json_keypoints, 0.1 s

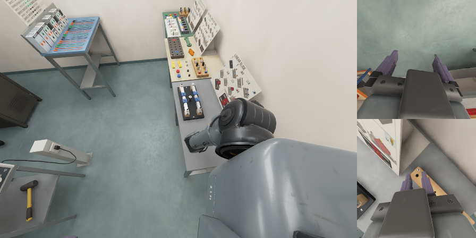R -162 -600 968, -12 -44 -89, -97 26 0, 27. L 579 275 968, 0 0 -100, 0 -100 0, 94. Base. Head -77 60. Camera 174 -65 1673, 11 -49 -87, -98 -22 0
{"right": {"points": [-147.7, -546.8, 1074.6, -139.2, -605.9, 967.9, -184.7, -593.9, 967.9]}, "left": {"points": [579.1, 274.7, 1088.2, 579.0, 217.7, 968.2, 579.1, 331.7, 968.1]}, "base": [0.0, 0.0, 0.000], "head": [-1.350, 1.050]}

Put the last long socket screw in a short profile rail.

{"right": {"points": [-148.2, -546.9, 1073.1, -140.0, -606.1, 966.4, -185.5, -594.0, 966.6]}, "left": {"points": [579.2, 275.0, 1088.7, 579.2, 218.0, 968.6, 579.2, 332.0, 968.7]}, "head": [-1.349, 1.051]}
